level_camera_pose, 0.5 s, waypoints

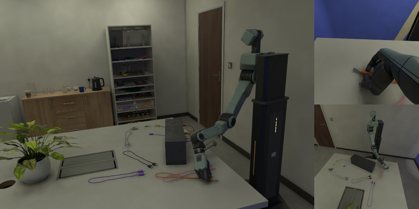R 269 820 1257, 33 93 -14, -39 0 -92, 0, tips 23 42 129, 24 69 131, 8 54 76, -14 52 67. Base. Camera 1574, -1 26 97, 100 5 0
R567705564533593486461500408000t500500500i500500500m500500500r500500500 B500500500

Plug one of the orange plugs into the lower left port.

R567698564533593486461500408000t500506497i501493496m500500501r500500501
